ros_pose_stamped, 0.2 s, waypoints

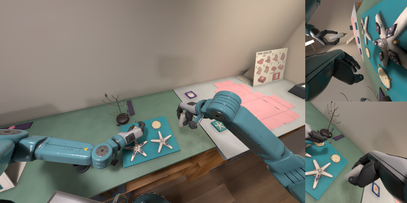R 466 -76 169, 0 2 -100, 87 49 1, 21, tips 15 28 124, 21 64 126, 4 63 124. L 443 156 86, 85 22 -49, -34 92 -19, 18, tips 15 -30 125, 22 -63 126, 4 -63 125. Base. Head 10 44. Camera 155 14 571, 71 13 -70, 18 -98 0
right_pose: {position: {x: 0.4656, y: -0.0761, z: 0.1688}, orientation: {x: -0.504, y: -0.864, z: -0.011, w: 0.005}}
right_gripper: {position: 0.0206}
right_thumb: {thumb_x: 0.0154, thumb_y: 0.0276, thumb_z: 0.1242}
right_index: {index_x: 0.0214, index_y: 0.0638, index_z: 0.1255}
right_middle: {middle_x: 0.0043, middle_y: 0.0626, middle_z: 0.1245}
left_pose: {position: {x: 0.4429, y: 0.1557, z: 0.0865}, orientation: {x: -0.199, y: 0.839, z: 0.009, w: 0.506}}
left_gripper: {position: 0.0183}
left_thumb: {thumb_x: 0.0152, thumb_y: -0.0299, thumb_z: 0.1247}
left_index: {index_x: 0.0216, index_y: -0.0631, index_z: 0.1259}
left_middle: {middle_x: 0.0039, middle_y: -0.0633, middle_z: 0.1254}
base: {forward: 0.0000, left: 0.0000, turn_left: 0.000}
head: {pan: 0.176, tilt: 0.769}

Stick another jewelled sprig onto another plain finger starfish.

right_pose: {position: {x: 0.4553, y: -0.0296, z: 0.1485}, orientation: {x: -0.503, y: -0.864, z: -0.022, w: 0.008}}
right_gripper: {position: 0.0053}
right_thumb: {thumb_x: 0.0161, thumb_y: 0.0357, thumb_z: 0.1222}
right_index: {index_x: 0.0208, index_y: 0.0569, index_z: 0.1236}
right_middle: {middle_x: 0.0039, middle_y: 0.0617, middle_z: 0.1247}
left_pose: {position: {x: 0.4532, y: 0.1934, z: 0.0916}, orientation: {x: -0.119, y: 0.796, z: 0.015, w: 0.593}}
left_gripper: {position: 0.0182}
left_thumb: {thumb_x: 0.0153, thumb_y: -0.0295, thumb_z: 0.1247}
base: {forward: -0.0001, left: 0.0001, turn_left: 0.000}
